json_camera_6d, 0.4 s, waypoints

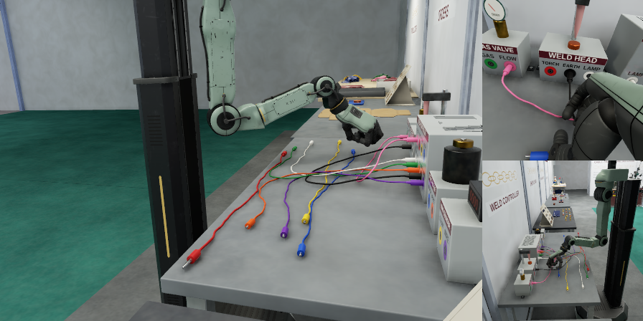R 429 -61 1395, 22 74 63, 85 18 -50, 10, tips 22 36 129, 23 77 131, 8 53 89, -14 48 80. Base. Camera 364, -5 -97 -25
{"arm": {"position": [0.429, -0.061, 1.395], "rotation": [0.489, -0.642, 0.590, 0.845, 0.182, -0.502], "gripper": 0.010, "thumb": [0.022, 0.036, 0.129], "index": [0.023, 0.077, 0.131], "middle": [0.008, 0.053, 0.089], "ring": [-0.014, 0.048, 0.080]}, "base": [0.000, 0.000, 0.000]}

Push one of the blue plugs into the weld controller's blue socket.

{"arm": {"position": [0.399, -0.046, 1.376], "rotation": [0.247, -0.672, 0.698, 0.963, 0.088, -0.256], "gripper": 0.010, "thumb": [0.022, 0.036, 0.129], "index": [0.023, 0.077, 0.131], "middle": [0.008, 0.053, 0.089], "ring": [-0.014, 0.048, 0.079]}, "base": [0.000, 0.000, 0.000]}
